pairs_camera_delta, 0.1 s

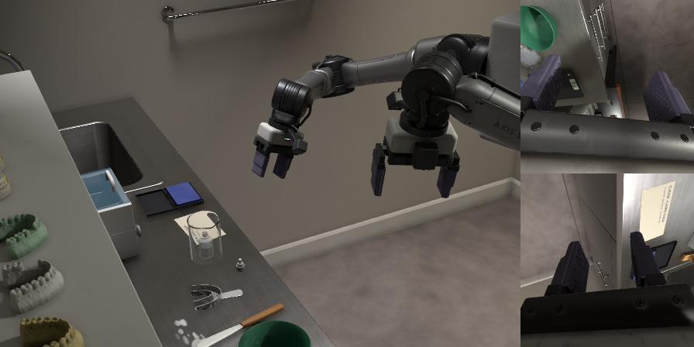R 21 -8 1552, -28 92 28, -80 -6 -59, 49. L 233 16 1053, -5 83 55, 100 3 5, 94. Base. Camera 855, -5 -88 -47

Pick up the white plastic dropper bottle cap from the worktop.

R: position x=-18 y=+40 z=-38 rotation rx=+2.1 ry=-7.2 rz=-2.6 grip=-4 | L: position x=+0 y=+0 z=-1 rotation rx=+0.0 ry=+0.0 rz=+0.1 | base forward=+0 left=+0 turn_left=+0.0
